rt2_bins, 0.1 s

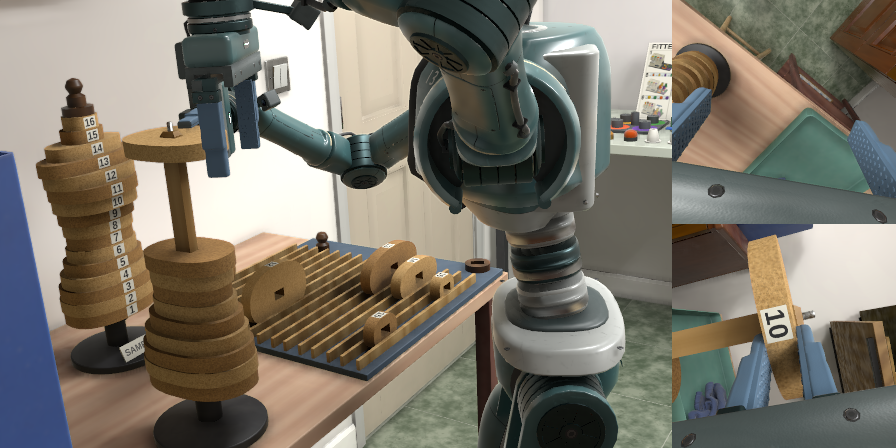R 464 53 430, 4 100 -1, 1 1 100, 21. L 316 327 468, 0 0 -100, 0 100 0, 110. Base. Camera 64 1143 654, 18 -94 -31, -98 -16 -8

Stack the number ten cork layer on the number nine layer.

0 128 127 113 128 128 128 255 128 128 128 128 128 128 0 128 128 128
